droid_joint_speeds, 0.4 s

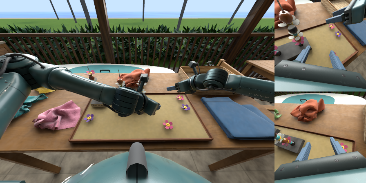R joints 92 66 -98 119 -118 44 38, 526 -212 153, 65 34 -68, 45 -89 -1, 65. L joints 96 21 -99 128 -136 67 81, 398 -66 159, 56 -46 -69, -63 -77 0, 65. Torso joints 345. Base. Head 0 41. Camera 113 0 481, 75 0 -66, 0 -100 0

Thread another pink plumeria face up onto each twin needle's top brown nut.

[-0.22, 0.08, -0.14, -0.39, -0.09, -0.38, -0.12, 0.41, -0.33, -0.64, -0.17, -0.40, -0.38, 0.17, 0.28, 0.41, 0.012, 0.000, 0.000, 0.000, 0.00, 0.00]
